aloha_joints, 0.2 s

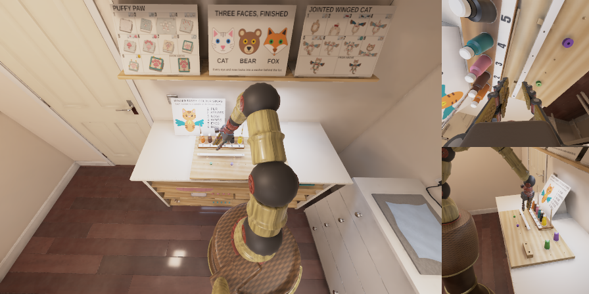R joints 26 21 37 86 40 41 44, 607 -147 987, 21 37 -91, -97 22 -14, 32. Torso joints 328. Base. Camera 44 151 1812, 52 -30 -80, -50 -87 0
[0.449, 0.368, 0.648, 1.495, 0.696, 0.719, 0.764, 0.24, 0.328, 0.000, 0.000, 0.000]

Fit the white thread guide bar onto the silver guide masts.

[0.500, 0.372, 0.666, 1.514, 0.774, 0.739, 0.794, 0.24, 0.328, 0.000, 0.000, 0.000]
